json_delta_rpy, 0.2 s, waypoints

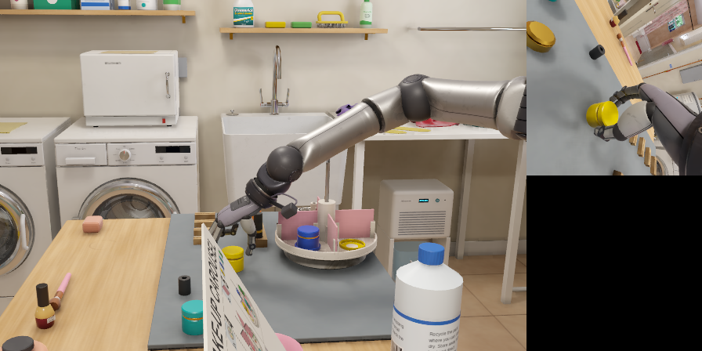R 481 -504 48, -4 -17 -99, 96 -26 1, 49, tips 13 9 105, 20 71 105, 5 70 105, -8 34 55. Base. Camera 835 512 486, -37 -89 -26, -93 38 1

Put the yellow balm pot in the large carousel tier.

{"arm": {"position": {"x": 0.2, "y": -0.3, "z": -1.6}, "rotation": {"roll": -0.2, "pitch": 0.2, "yaw": -0.2}, "grip": 0.54, "thumb": {"thumb_x": -0.1, "thumb_y": 4.7, "thumb_z": 0.0}, "index": {"index_x": 0.0, "index_y": -2.3, "index_z": 0.0}, "middle": {"middle_x": 0.0, "middle_y": -4.0, "middle_z": 0.0}, "ring": {"ring_x": 0.0, "ring_y": -0.1, "ring_z": -0.3}}, "base": {"forward": 0.3, "left": 0.6, "turn_left": 0.0}}
